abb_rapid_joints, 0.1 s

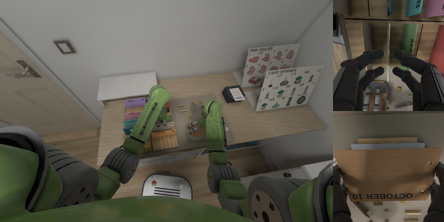R joints -2 -12 39 69 141 118 37, 465 -186 58, 1 0 -100, -26 97 0, 126, tips 18 -81 142, 18 81 141, -18 81 141, -18 -82 141. L joints -18 -22 68 58 47 -130 -100, 450 76 148, 0 0 -100, 97 26 0, 16, tips 18 16 146, 18 -16 146, -18 -16 146, -18 16 146. Torso joints 805. Base. Camera 101 6 856, 51 5 -86, 10 -99 0
T_ROB_R: MoveAbsJ [-1.6,-11.8,38.9,69.1,140.6,117.6,37.2], vmax, fine, tool0;
T_ROB_R: g_MoveTo 126.1;
T_ROB_R: Set_thumb [18.4,-80.9,141.6];
T_ROB_R: Set_index [18.4,80.8,141.0];
T_ROB_R: Set_middle [-18.4,81.1,141.4];
T_ROB_R: Set_ring [-18.4,-81.6,140.8];
T_ROB_L: MoveAbsJ [-18.4,-22.1,67.9,57.8,46.9,-130.1,-99.6], vmax, fine, tool0;
T_ROB_L: g_MoveTo 15.8;
T_ROB_L: Set_thumb [18.4,16.1,146.1];
T_ROB_L: Set_index [18.4,-15.7,146.3];
T_ROB_L: Set_middle [-18.4,-15.5,146.2];
T_ROB_L: Set_ring [-18.4,16.1,146.4];
Set_torso [804.5];
Set_base [0.0,0.0,0.0];

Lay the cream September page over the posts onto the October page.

T_ROB_R: MoveAbsJ [-1.6,-10.8,38.0,67.9,140.8,117.2,37.4], vmax, fine, tool0;
T_ROB_R: Set_thumb [18.4,-59.4,148.8];
T_ROB_R: Set_index [18.4,48.8,149.9];
T_ROB_R: Set_middle [-18.4,46.7,150.5];
T_ROB_R: Set_ring [-18.4,-45.6,150.3];
T_ROB_L: MoveAbsJ [-18.4,-21.5,66.2,57.9,45.8,-128.3,-100.7], vmax, fine, tool0;
T_ROB_L: g_MoveTo 16.1;
T_ROB_L: Set_thumb [18.4,16.0,146.0];
T_ROB_L: Set_index [18.4,-15.8,146.3];
T_ROB_L: Set_middle [-18.4,-15.6,146.1];
T_ROB_L: Set_ring [-18.4,16.8,146.5];
Set_base [0.1,0.2,0.0];
